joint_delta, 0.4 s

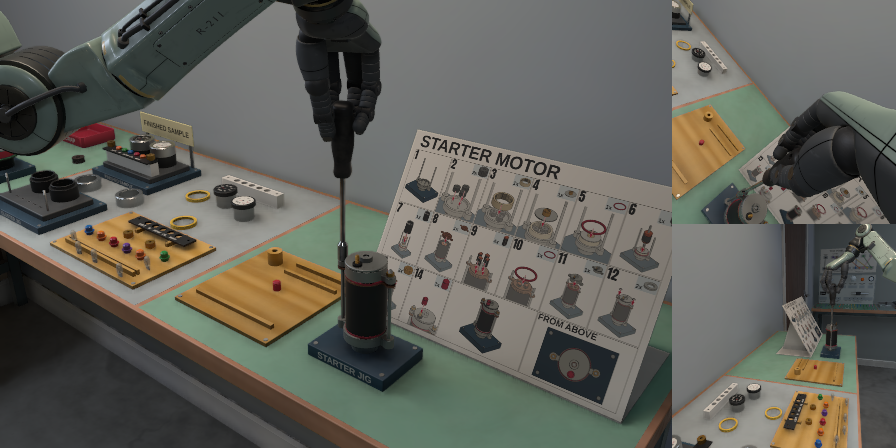R joints 0 38 89 39 -112 -56, 664 126 331, 0 0 -100, 23 97 0, 16, tips 19 47 149, 28 76 151, 5 89 151, -16 64 143. Torso joints 829. Base. Camera 764 -689 580, -10 90 -42, 99 11 -1

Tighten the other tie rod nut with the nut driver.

R488460577440547635485t500510497i500498500m500492498r500500500 B500500500
